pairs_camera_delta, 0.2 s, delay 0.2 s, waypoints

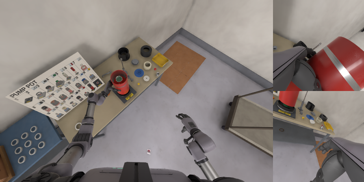R 341 253 708, 0 34 94, -13 -93 34, 96, tips 15 -12 123, 26 105 124, 5 106 125, -16 106 122, -40 102 103. L -155 -66 797, 97 -22 9, 24 92 -33, 96, tips 15 20 119, 27 -114 119, 5 -114 120, -17 -113 119, -40 -105 101. Base. Camera 924, 0 -35 -94

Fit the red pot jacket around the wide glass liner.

R: position x=+0 y=+0 z=+0 rotation rx=+0.0 ry=+0.3 rz=+0.3 | L: position x=+0 y=+5 z=+15 rotation rx=-0.6 ry=+0.4 rz=+0.1 thumb thumb_x=-1 thumb_y=-23 thumb_z=+6 index index_x=+3 index_y=+8 index_z=+3 middle middle_x=+1 middle_y=+5 middle_z=+1 ring ring_x=-1 ring_y=+10 ring_z=+3 little little_x=-4 little_y=+2 little_z=+1 | base forward=+1 left=+0 turn_left=+0.0
